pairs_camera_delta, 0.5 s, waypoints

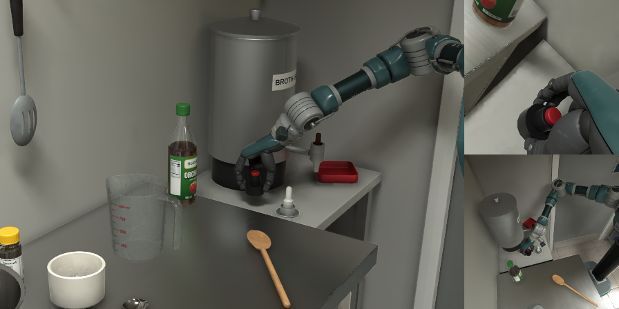R 56 74 1870, -3 94 34, -93 -15 33, 39, tips 15 21 124, 25 75 126, 6 74 125, -10 42 56, -22 42 51. Base. Camera 776, 3 -94 -35

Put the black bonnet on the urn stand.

position x=-14 y=+41 z=+13 rotation rx=+0.2 ry=+0.4 rz=+0.5 grip=-15 thumb thumb_x=+1 thumb_y=+22 thumb_z=-5 index index_x=-2 index_y=-13 index_z=-2 middle middle_x=+0 middle_y=-11 middle_z=-3 ring ring_x=+0 ring_y=+0 ring_z=+0 little little_x=+0 little_y=+0 little_z=+0 | base forward=+0 left=+0 turn_left=+0.0
